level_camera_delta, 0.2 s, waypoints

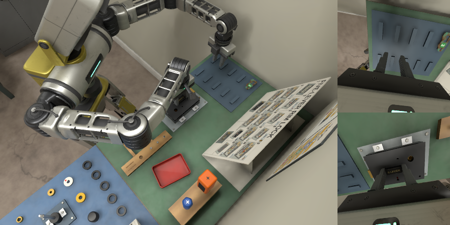R 1 840 515, 0 100 0, -74 0 -67, 44. L 173 816 693, -1 100 1, 62 2 -78, 32. Base. Camera 896, -5 88 47, 100 6 0

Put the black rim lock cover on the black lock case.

R500500500499500500491 L500500499500500500500 B500500500
